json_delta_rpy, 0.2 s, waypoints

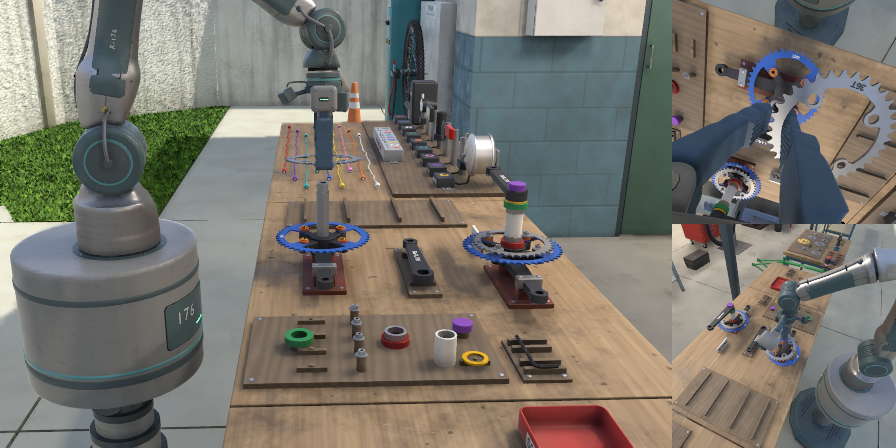R 393 153 197, 4 -10 -99, -30 95 -11, 17. Base. Camera 756 -1114 513, -25 92 -32, 97 26 0

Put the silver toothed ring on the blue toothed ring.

{"arm": {"position": {"x": 19.5, "y": -67.0, "z": -44.7}, "rotation": {"roll": -0.8, "pitch": -0.1, "yaw": -0.1}, "grip": 0.09}}
